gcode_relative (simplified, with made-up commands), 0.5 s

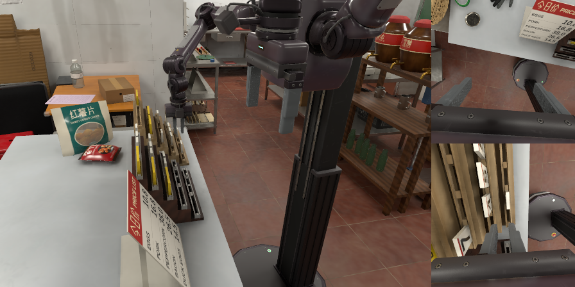R 368 -349 149, 0 0 -100, -99 10 0, 19. L 405 452 547, 0 0 -100, 0 -100 0, 110. Base. Camera 664 895 743, -31 -83 -46, -94 34 3

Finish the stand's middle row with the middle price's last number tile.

T1 G91 G1 X-15.2 Y-30.8 Z-46.5
T2 G91 G1 X0.5 Y-0.4 Z0.0
